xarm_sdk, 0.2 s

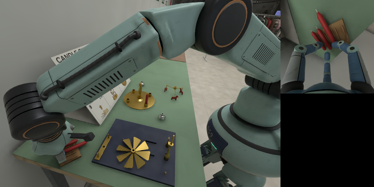R 668 129 36, 26 -36 -90, 44 87 -22, 30, tips 0 -23 146, 20 11 146, -20 11 146. Base. Camera 440 390 423, -5 -84 -55, -100 1 8
arm.set_servo_cartesian([667.7, 128.5, 35.8, -166.2, 22.3, 158.7])
arm.set_gripper_position(178)
arm.move_thumb(0.0, -22.9, 146.4)
arm.move_index(20.1, 11.1, 146.2)
arm.move_middle(-19.7, 11.3, 146.4)
base.move(0.0, 0.0, 0.0)

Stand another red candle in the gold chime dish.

arm.set_servo_cartesian([666.6, 127.7, 46.8, -166.2, 22.3, 159.2])
arm.set_gripper_position(181)
arm.move_thumb(0.0, -23.3, 146.3)
arm.move_index(20.2, 10.9, 146.3)
arm.move_middle(-19.0, 11.8, 146.0)
base.move(-0.1, -0.1, 0.0)
